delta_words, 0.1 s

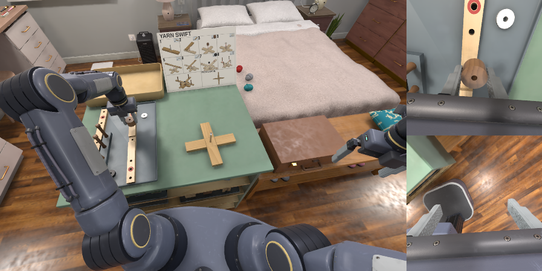R 443 440 207, 0 100 0, 93 0 -37, 110. L -345 615 517, 0 100 0, 97 0 23, 39. Base. Camera 693, 0 82 58, 100 0 0

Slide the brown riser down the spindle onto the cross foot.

R right 0 L right 56 up 9 near 11 tipaway 0 close 9 B500500500
